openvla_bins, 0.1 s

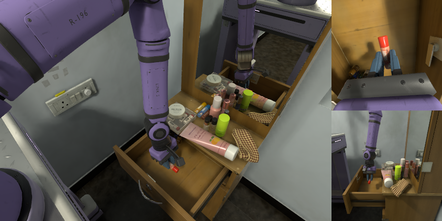R 9 199 747, 21 78 59, -68 55 -49, 18. Camera 1316, -3 -68 -73

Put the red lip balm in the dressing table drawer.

128 136 137 128 128 128 33
